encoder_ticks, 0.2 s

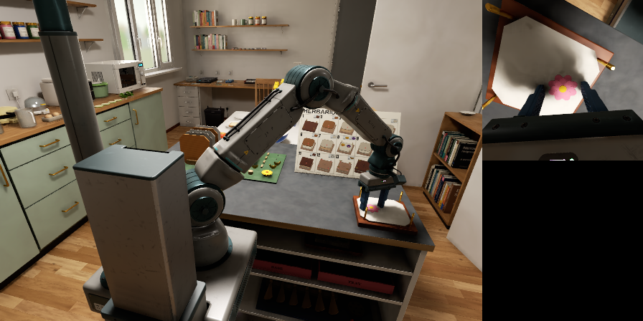R joints 51 44 -4 84 3 52 -86, 410 -475 39, 0 0 -100, -51 86 0, 60. Torso joints 516. Base. Camera -451 -258 560, 87 25 -42, 27 -96 -1
2632,2554,2007,3006,2083,2634,1067,60,516,0,0,2048

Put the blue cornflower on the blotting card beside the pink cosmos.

2629,2547,2005,3007,2081,2639,1069,60,516,0,0,2048
